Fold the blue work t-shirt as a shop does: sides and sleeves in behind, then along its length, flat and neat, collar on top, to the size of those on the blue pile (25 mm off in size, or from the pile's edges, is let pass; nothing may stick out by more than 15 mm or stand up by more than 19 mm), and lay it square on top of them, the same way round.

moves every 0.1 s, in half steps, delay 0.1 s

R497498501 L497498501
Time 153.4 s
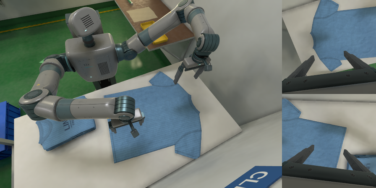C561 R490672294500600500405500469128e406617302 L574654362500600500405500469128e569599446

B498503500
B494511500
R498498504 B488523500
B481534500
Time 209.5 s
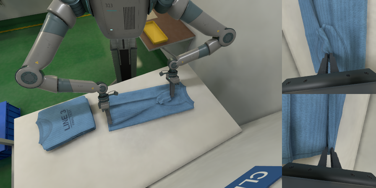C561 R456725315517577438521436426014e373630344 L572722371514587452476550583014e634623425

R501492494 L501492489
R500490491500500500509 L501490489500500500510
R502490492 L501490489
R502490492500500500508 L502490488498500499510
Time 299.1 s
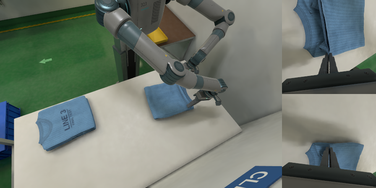C561 R599716346465593491410464475005e543620349 L583716404465593491410464475005e653625475

R523524508497500501500 L525524508
R515516506 L518518505
R509510505 L512512504
hold
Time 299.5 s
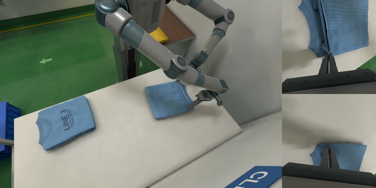C561 R604721347464593491410463476005e549624361 L588720406464593490410463475005e653625478

L499502502499500502500
L497498501
L497498501
hold
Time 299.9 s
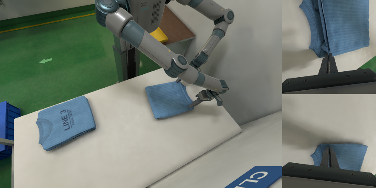C561 R605721347464593490410463476005e550625364 L588721406464593490411462475005e653626479

hold
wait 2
R491496500 L494498499
hold
hold
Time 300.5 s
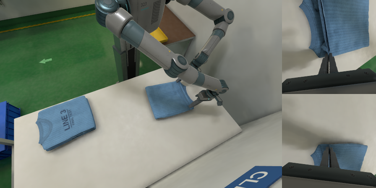C561 R604721347464593490410463476005e550625363 L588721406464593490411462475005e653626479

hold
L496498500
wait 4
R498500499 L503502499501500498500
R503504499502500496500 L507504499502500496500
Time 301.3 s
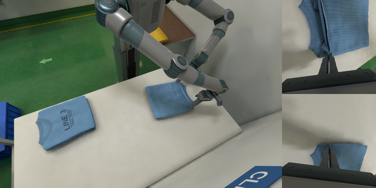C561 R604721347464593490410463476005e550625363 L588721405464593490411462475005e653626479

R506506501501500494500 L511508501504500493500
R510508503503500490510 L512508502504500488510
R509506505505500482508 L512506504505500482508
R509502505506500476510 L513502505506500476512
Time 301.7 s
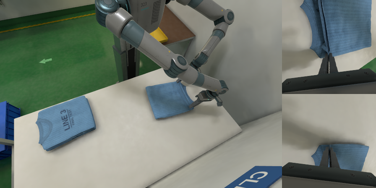C561 R606722347466594491410465475014e550625363 L589722405466594491410465475012e653626478

R509496505508500468500e448484405 L513496505509500471500
R512490506510500464521e444482408 L514492503509500466524
R516488508511500465500e446484422 L518490505510500464500
R520488510510500467533 L521490507509500466536
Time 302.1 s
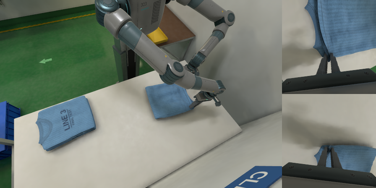C561 R608722348483598494405482474017e539622347 L592722406482598496405482474020e652625471

R524488510510500472500 L527490509509500471500
R528492510508500477500 L529494509508500477500
R527498509 L531498509
R524504510 L527504509502500492500
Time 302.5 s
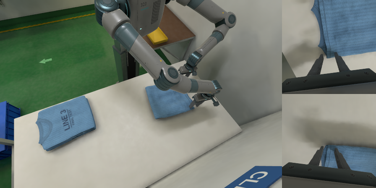C561 R612721349497600499404497474048e535622341 L596721407496600499404496473049e652625467

R520508508 L520508508
R517508507501500498500 L515508506
R507496504 L507498504
R498486499 L500486500
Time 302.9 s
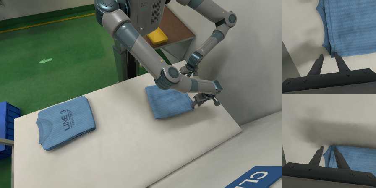C561 R616722350500600500404500474048e537624344 L600723408500600500404500473049e652624468

R492482498 L494482499
hold
hold
hold
